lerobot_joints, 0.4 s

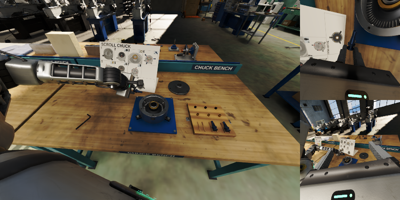R joints 36 63 51 124 -60 88 11, 259 -302 553, 68 73 -7, 73 -69 1, 110. L joints 85 64 -104 119 -137 58 -19, 492 255 115, 60 -1 -80, -80 1 -60, 21. Torso joints 480. Base. Head 19 47. Camera 115 26 492, 65 22 -73, 32 -95 0
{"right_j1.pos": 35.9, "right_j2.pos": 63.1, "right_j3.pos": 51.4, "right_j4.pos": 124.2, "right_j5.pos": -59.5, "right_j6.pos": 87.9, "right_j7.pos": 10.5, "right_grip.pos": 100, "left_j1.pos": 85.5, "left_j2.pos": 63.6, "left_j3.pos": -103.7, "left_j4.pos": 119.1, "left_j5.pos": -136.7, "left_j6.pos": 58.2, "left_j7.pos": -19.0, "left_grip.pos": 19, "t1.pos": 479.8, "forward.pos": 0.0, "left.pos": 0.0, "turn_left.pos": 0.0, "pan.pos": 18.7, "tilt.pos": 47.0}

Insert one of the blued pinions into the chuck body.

{"right_j1.pos": 35.8, "right_j2.pos": 63.1, "right_j3.pos": 51.4, "right_j4.pos": 124.2, "right_j5.pos": -59.5, "right_j6.pos": 87.9, "right_j7.pos": 10.5, "right_grip.pos": 100, "left_j1.pos": 79.3, "left_j2.pos": 69.2, "left_j3.pos": -106.1, "left_j4.pos": 115.6, "left_j5.pos": -143.8, "left_j6.pos": 38.7, "left_j7.pos": -30.4, "left_grip.pos": 0, "t1.pos": 479.8, "forward.pos": -0.2, "left.pos": 0.0, "turn_left.pos": 0.0, "pan.pos": 18.7, "tilt.pos": 46.9}
